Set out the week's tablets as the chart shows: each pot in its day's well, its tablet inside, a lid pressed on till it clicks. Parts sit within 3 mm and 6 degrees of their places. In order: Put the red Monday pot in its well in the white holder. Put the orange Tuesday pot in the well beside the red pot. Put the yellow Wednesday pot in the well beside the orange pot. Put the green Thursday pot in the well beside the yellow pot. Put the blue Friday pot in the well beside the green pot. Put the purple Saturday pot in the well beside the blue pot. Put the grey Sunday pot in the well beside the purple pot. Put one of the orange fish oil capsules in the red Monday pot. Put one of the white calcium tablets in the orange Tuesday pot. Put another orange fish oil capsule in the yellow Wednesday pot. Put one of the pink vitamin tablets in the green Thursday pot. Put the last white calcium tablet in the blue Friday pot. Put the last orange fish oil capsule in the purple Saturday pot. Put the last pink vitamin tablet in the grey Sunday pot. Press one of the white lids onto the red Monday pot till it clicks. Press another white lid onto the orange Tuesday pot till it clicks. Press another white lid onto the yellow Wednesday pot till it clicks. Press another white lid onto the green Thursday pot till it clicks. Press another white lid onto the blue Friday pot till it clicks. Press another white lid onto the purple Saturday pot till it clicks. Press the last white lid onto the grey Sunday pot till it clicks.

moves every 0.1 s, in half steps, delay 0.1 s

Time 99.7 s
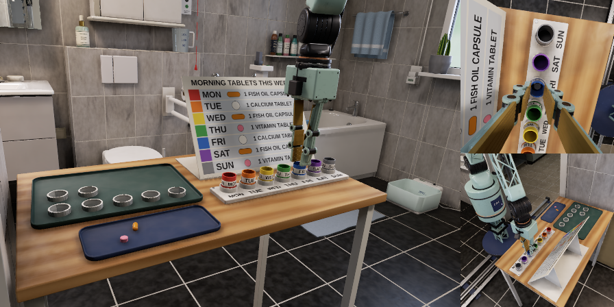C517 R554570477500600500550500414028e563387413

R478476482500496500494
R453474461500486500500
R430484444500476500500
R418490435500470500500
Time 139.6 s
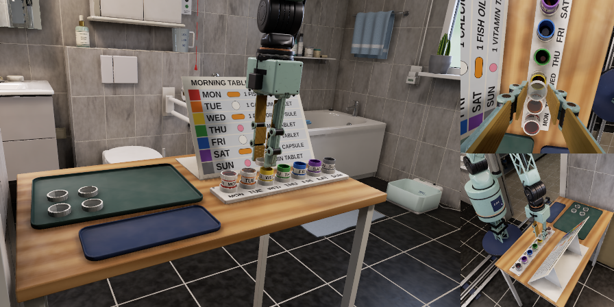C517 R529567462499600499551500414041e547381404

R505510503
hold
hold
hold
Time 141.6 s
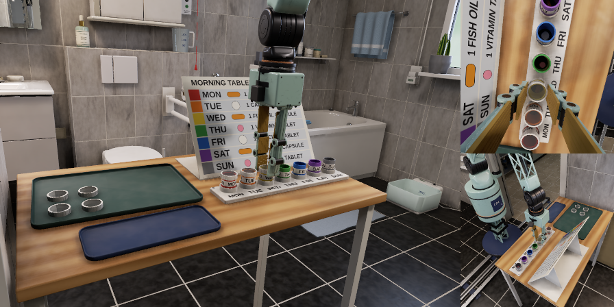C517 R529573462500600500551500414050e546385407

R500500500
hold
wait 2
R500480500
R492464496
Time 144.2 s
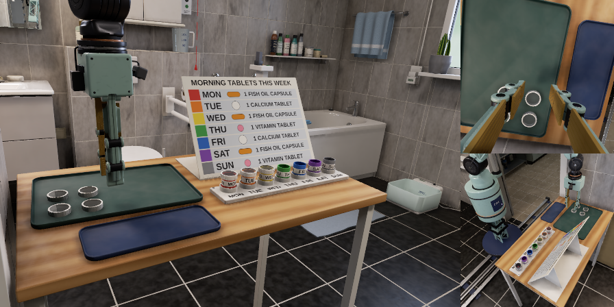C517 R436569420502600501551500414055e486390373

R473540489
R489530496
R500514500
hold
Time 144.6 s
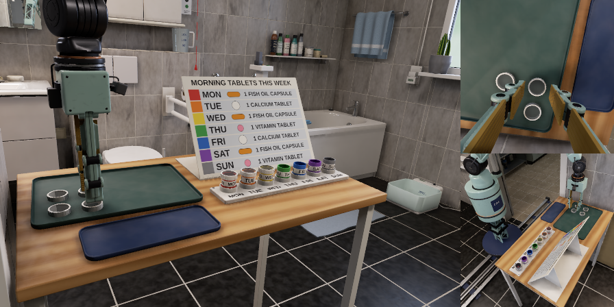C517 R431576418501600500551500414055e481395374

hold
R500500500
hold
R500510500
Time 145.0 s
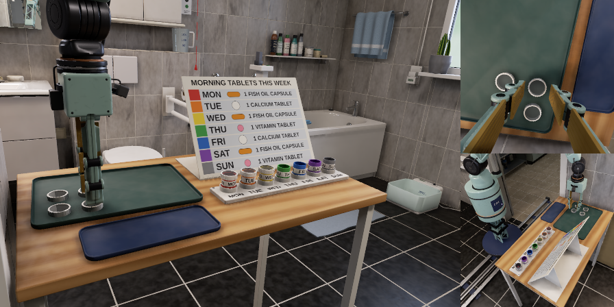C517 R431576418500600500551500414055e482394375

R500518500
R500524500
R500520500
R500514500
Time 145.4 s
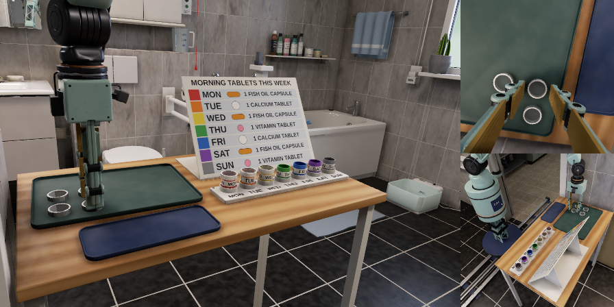C517 R431580418500600500551500414055e480397376

R500510500
hold
R500502500
R500502500500500500460
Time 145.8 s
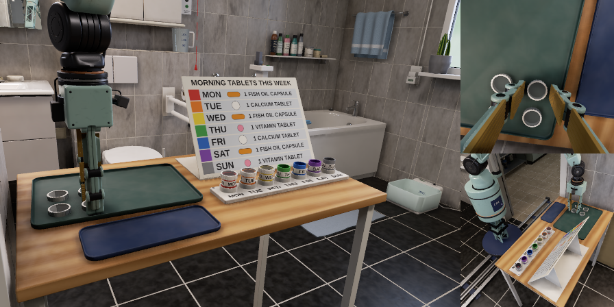C517 R431582418500600500551500414055e480398376

R500502500500500500460
R500500500500500500460
R500500500500500500460
R500500500500500500460
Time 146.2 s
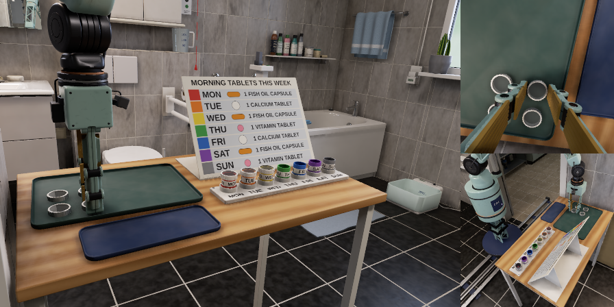C517 R431582418500600500551500414041e480398376

hold
R500496500
R501480502
R507460502
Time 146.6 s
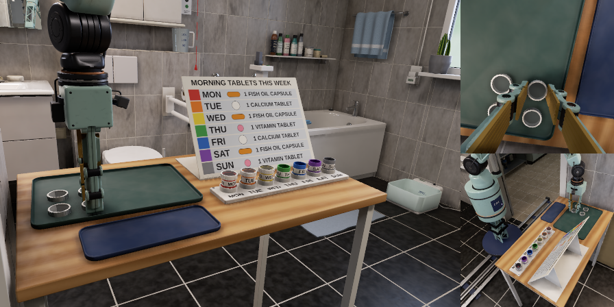C517 R431582418500600500551500414041e480397376

R527438511
R550430523
R576440536
R591462541
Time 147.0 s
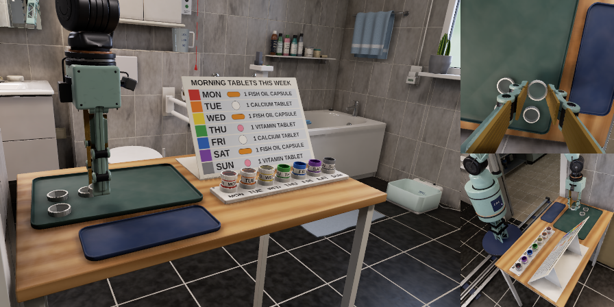C517 R438569421499600501551501414041e491386375

R598480546
R601490547
R602494548
R602500548
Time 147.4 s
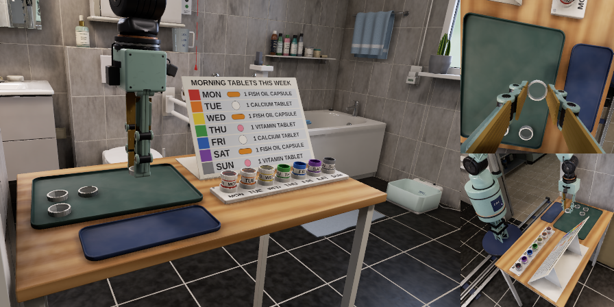C517 R459564431499600500551501414041e505382382

R602500548
R602502548
R602500548
R602500548
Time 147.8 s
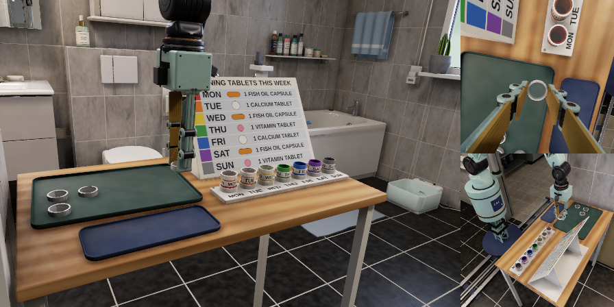C517 R480564441499600500551500414041e518380389

R602500545
R602502545
R602502548
R602502548
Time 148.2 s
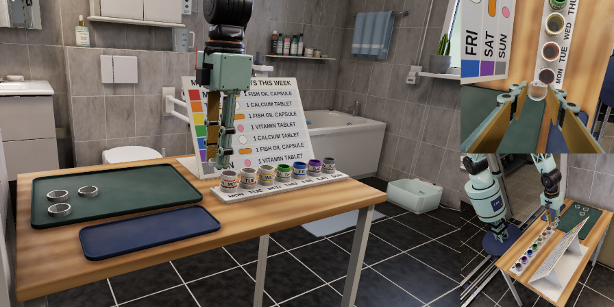C517 R502564451499600500551500414041e532379396

R602500548
R602502548
R599504548
R597506545
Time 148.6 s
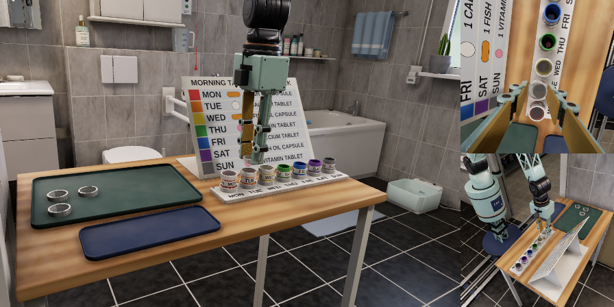C517 R524565461499600499551500414041e546380402

R584508539
R568512532
R543516521
R523518512
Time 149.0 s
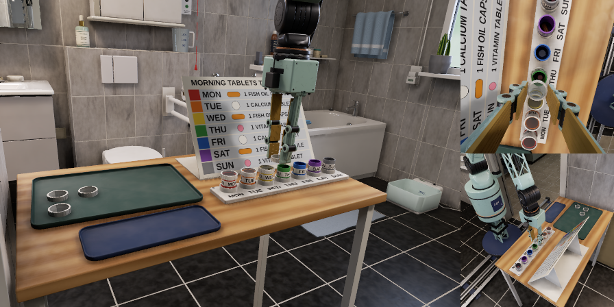C517 R540566468499600499551500414041e555383407

R507512505
hold
hold
R500500500
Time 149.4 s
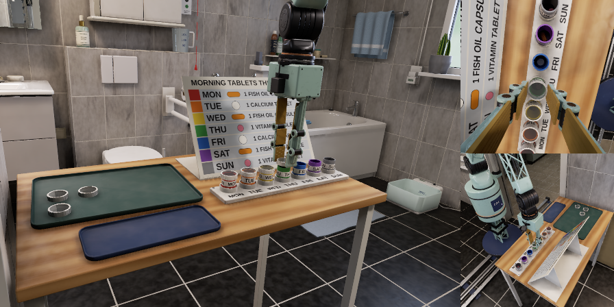C517 R542568469500600500551500414041e555384408

hold
R500506500
R500510500
R500514500
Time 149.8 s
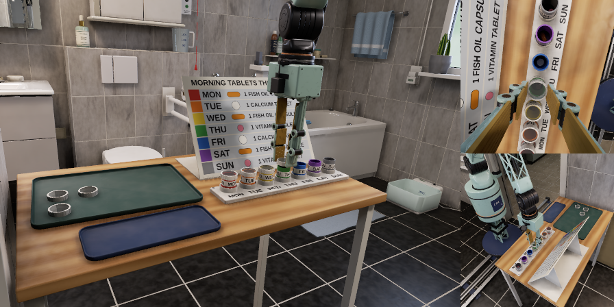C517 R542569469500600500551500414041e555384409

R500514500
R498516501
R498520501
R500520500
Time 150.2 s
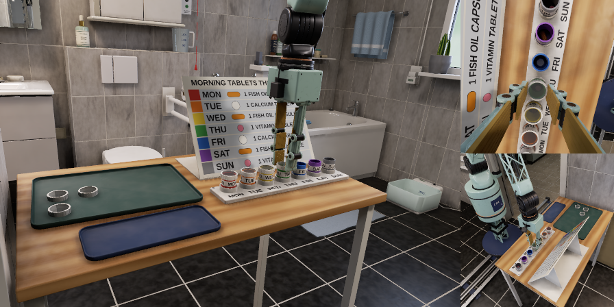C517 R542572470500600500551500414041e554386410

R500528500
R500526500
hold
hold
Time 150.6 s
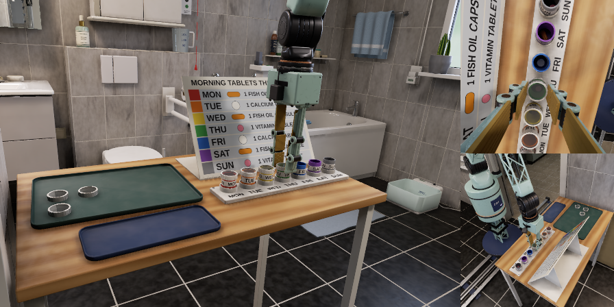C517 R542573470500600500551500414041e554387411

hold
R500508500500500500511
R500502500500500500514
R500500500
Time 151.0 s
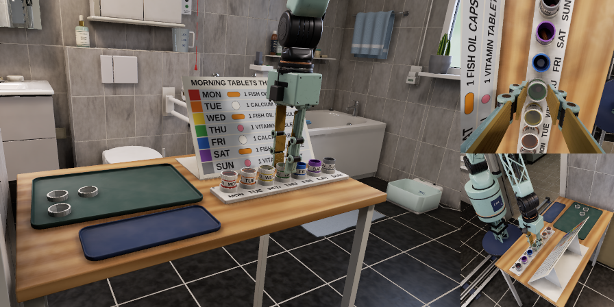C517 R542573470500600500551500414041e554387411

hold
hold
hold
hold
R499480498
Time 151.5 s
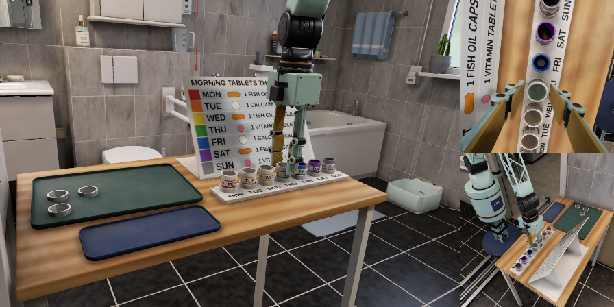C517 R542573470500600500551500414055e554387411

R489462496
R457458486
R420472478
R396484471
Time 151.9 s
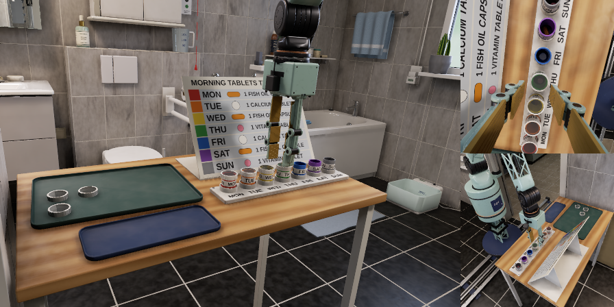C517 R533566467500600501551501414055e550382405

R392492470
R392498470
R391500468
R391500468
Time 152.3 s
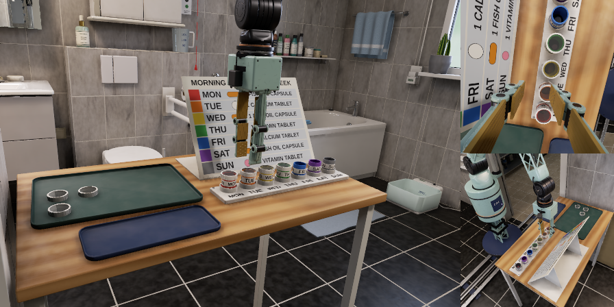C517 R510565460501600501551500414055e534382400

R391500468
R392500467
R391500468
R392502470
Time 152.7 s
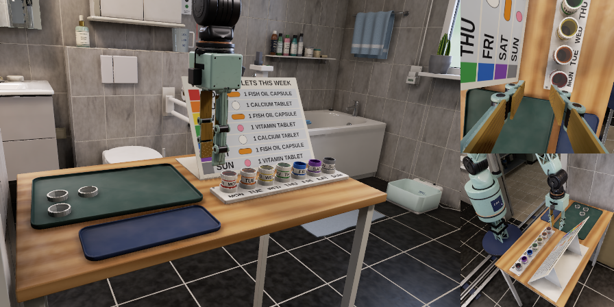C517 R487565454502600501551500414055e520383394

R392500470
R392500467
R391500468
R391502468
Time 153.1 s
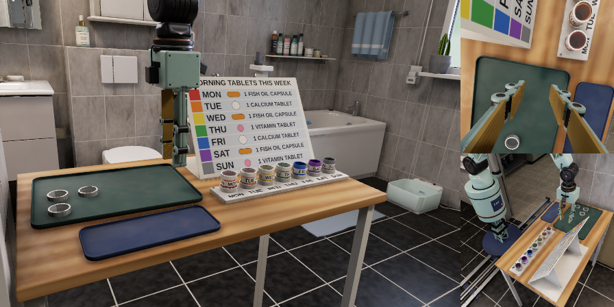C517 R464565447502600501551500414055e506387389

R392502470
R392504470
R392506470
R392516470
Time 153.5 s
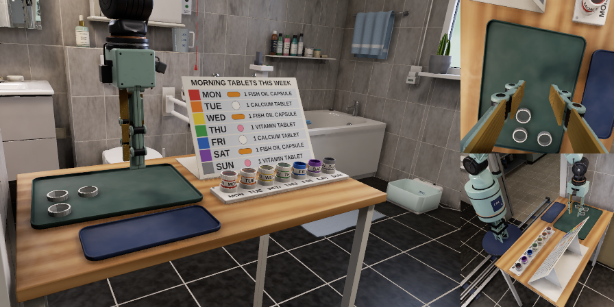C517 R441565440502600500551499414055e493392383

R398524470
R418536476
R443542485
R468540493
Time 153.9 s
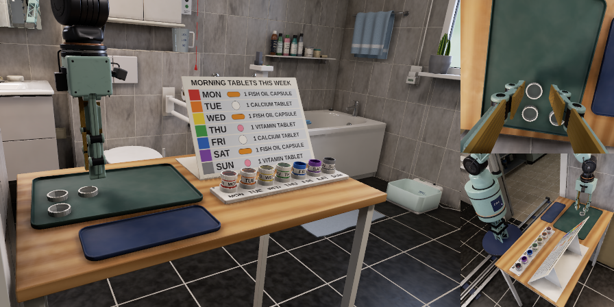C517 R424572435502600500551499414055e481401381

R487532497
R500516500
R501506502
hold
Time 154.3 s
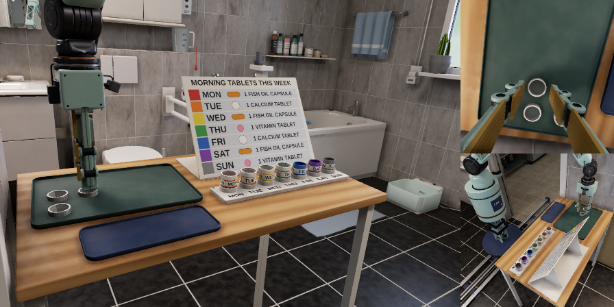C517 R422576435501600500551500414055e480403382

hold
R502510499
R502520499
R500524500
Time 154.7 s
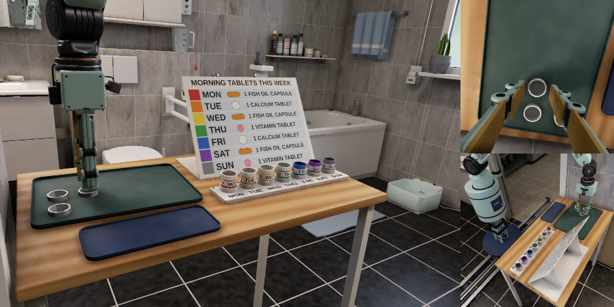C517 R422578435500600500551500414055e479404383

R498520501
R500514500
R500512500
hold
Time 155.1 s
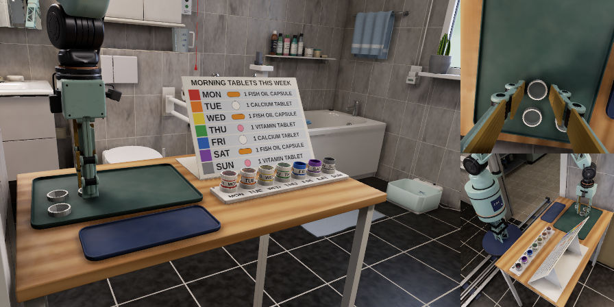C517 R422582435500600500551500414055e478407384

R500502500
R500500500500500500460
R500500500500500500460
R500500500500500500460
R500500500500500500460
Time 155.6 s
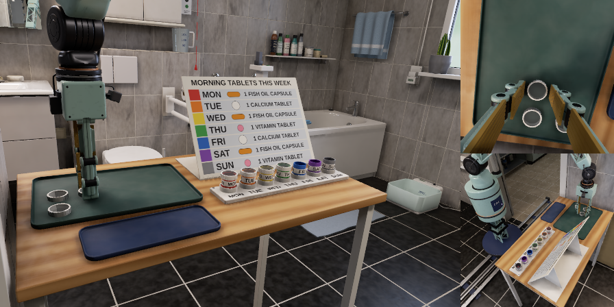C517 R422582435500600500551500414044e478407384

R500500500500500500490
R500500500500500500490
R500498500500500500490
R503480500
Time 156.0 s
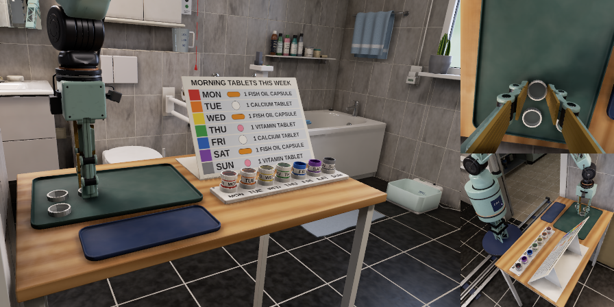C517 R422582435500600500551500414041e478407384

R507458502
R530436509
R558430520
R585440528
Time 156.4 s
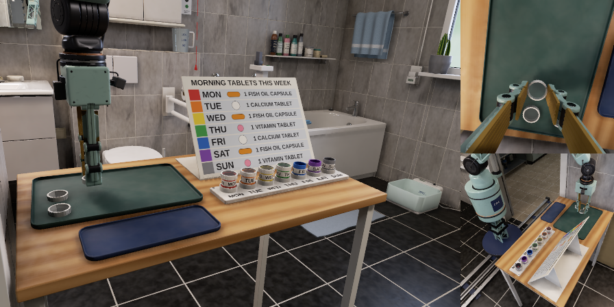C517 R428570437500600501551501414041e485397382

R599460532
R606482534
R609490535
R610496536
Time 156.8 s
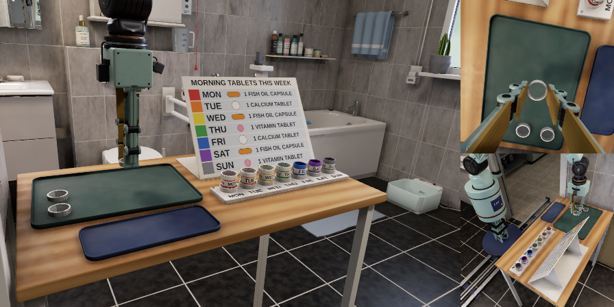C517 R450564444499600500551501414041e500389386

R610500536
R609502535
R610502533
R609500535
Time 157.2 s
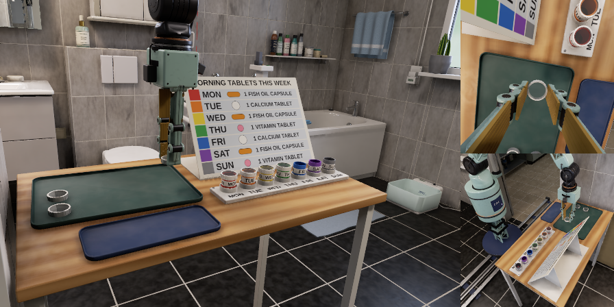C517 R473564451499600500551501414041e513385392

R609500535
R610500536
R612500535
R610500536
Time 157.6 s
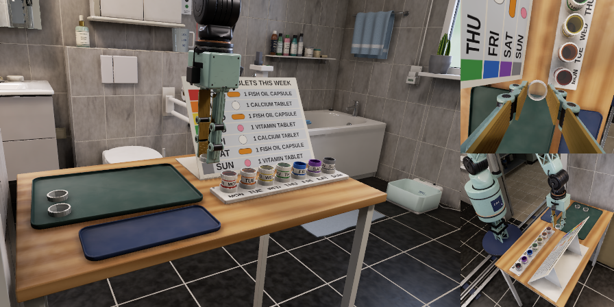C517 R497564458499600500551501414041e527383398

R609500535
R609502535
R609502535
R609502535
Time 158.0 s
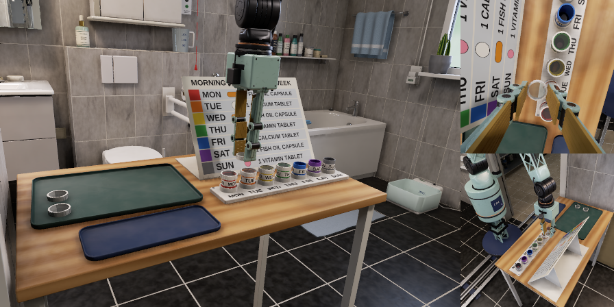C517 R520564466499600500551501414041e542382403

R609502535
R609504535
R606506534
R592510530
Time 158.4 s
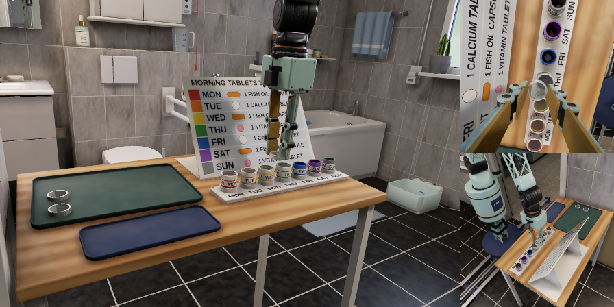C517 R542565473499600500551500414041e557383408

R576512523
R550514516
R526516510
R509512505
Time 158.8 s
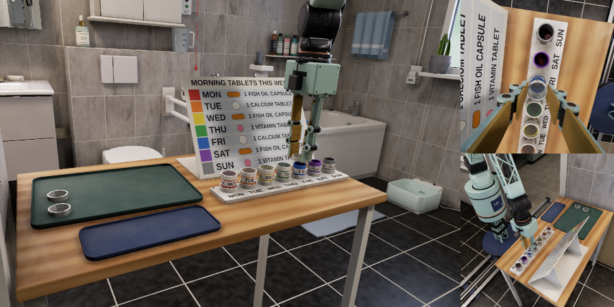C517 R554568477499600500551500414041e564385411

hold
hold
hold
R499506498
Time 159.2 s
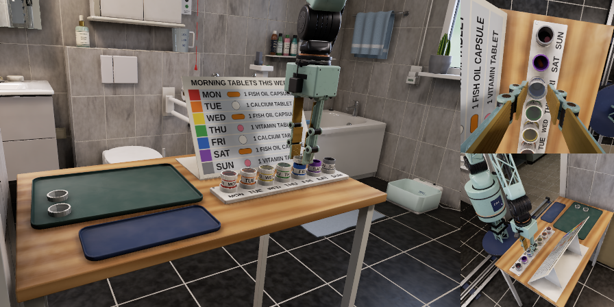C517 R555569477500600500551500414041e563386412

R500510500
R498514501
R500514500
R500516500
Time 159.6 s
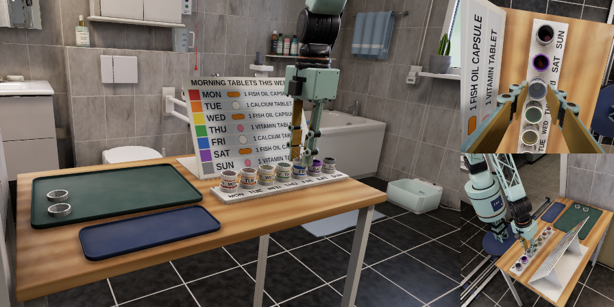C517 R554571477500600500551500414041e563387413

R500518500
R500522500
R500528500
R500526500
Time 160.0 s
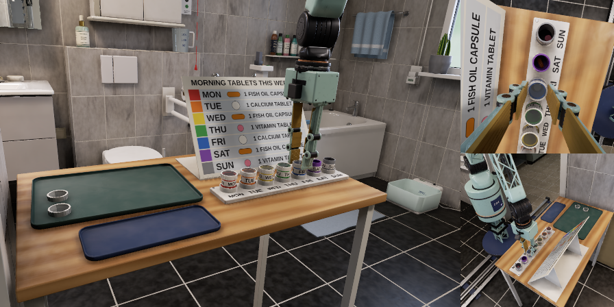C517 R554573477500600500551500414041e563389414

R500524500
hold
hold
R500508500500502500510
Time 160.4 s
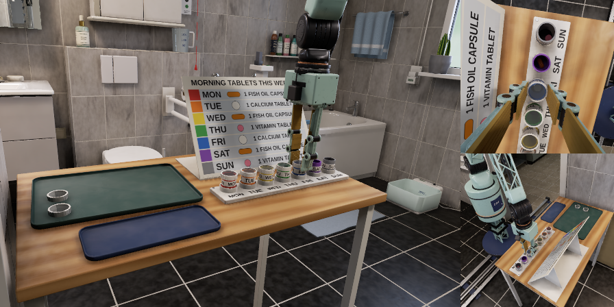C517 R554573477500600500551500414040e563389414

R500502500500502500514
R500500500
hold
hold
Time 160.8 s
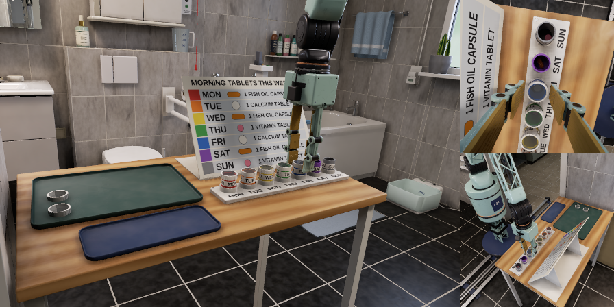C517 R554573477500600500550500413055e563389414

hold
hold
R499480498
R489460493
R457456479
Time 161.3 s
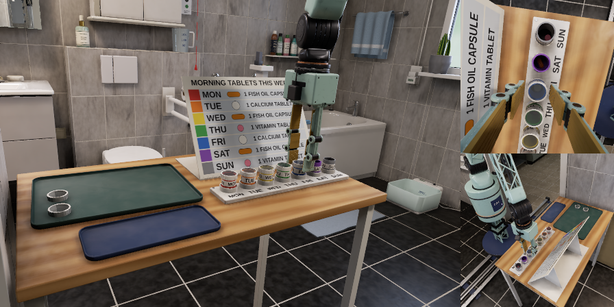C517 R554571477500600500550500413055e563386412

R421472464
R399486453
R396490449
R396498449
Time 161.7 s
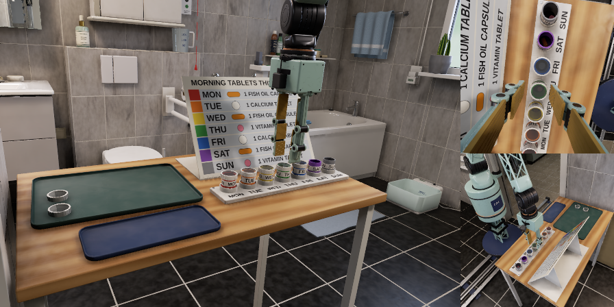C517 R538565469501600501550501413055e550381405

R396500449
R396500449
R396500449
R395500452
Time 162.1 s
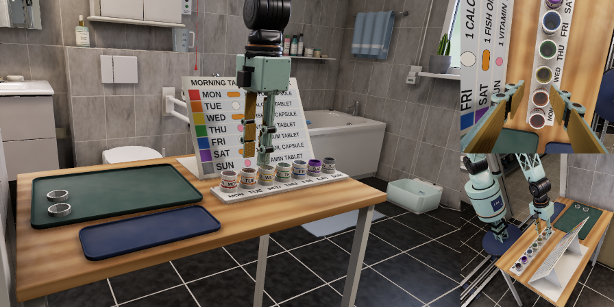C517 R516565458502600501550500413055e535380398

R395500452
R394500450
R396500449
R396500449
